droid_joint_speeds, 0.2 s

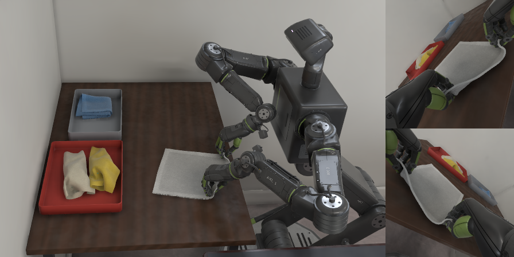R joints 107 -1 -108 139 -117 101 -34, 289 6 828, 12 -1 -99, 99 -8 12, 0, tips 16 49 121, 20 59 126, 4 55 124, -12 52 122, -27 54 109. L joints 75 80 -83 141 59 -50 36, 364 196 828, 8 -7 -99, -82 57 -11, 0, tips 16 -44 122, 26 -54 126, 4 -54 125, -13 -48 122, -28 -50 109. Torso joints 287. Base. Camera 647 1441 1935, -13 -82 -56, -99 12 6

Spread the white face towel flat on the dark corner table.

[0.00, 0.02, 0.01, 0.00, 0.01, -0.05, -0.06, 1.00, 0.000, 0.000, 0.000, 0.000, 0.000, 0.000, 0.000, 0.000, 0.000, 0.000, 0.000, 0.000, 0.000, 0.000, 0.000, 0.00, 0.02, 0.00, 0.01, 0.01, 0.00, -0.01, 1.00, 0.000, 0.000, 0.000, 0.000, 0.000, 0.000, 0.000, 0.000, 0.000, 0.000, 0.000, 0.000, 0.000, 0.000, 0.000, 0.000, 0.000, 0.000, 0.00]
